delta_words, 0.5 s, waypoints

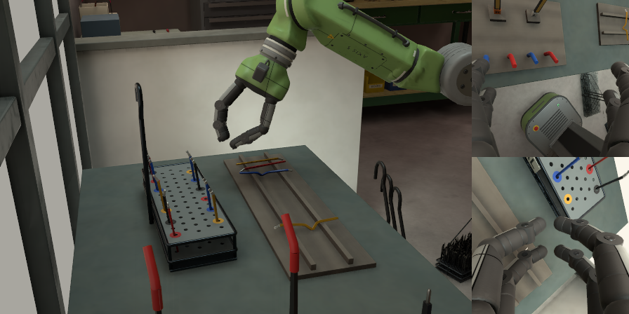R -16 301 855, -51 85 -16, -85 -46 24, 8, tips 18 -12 147, 18 12 147, -18 12 147, -18 -12 147. L 294 254 366, -49 81 33, -7 -41 91, 126, tips 18 74 147, 18 -74 147, -18 -74 147, -18 74 147. Base. Camera 394, -1 37 93, 100 3 0

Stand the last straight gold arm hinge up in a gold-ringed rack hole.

R right 27 up 3 away 46 tipaway 33 ccw 52 tipleft 15 close 1t500500500i500500500m500500500r500500500 L right 0
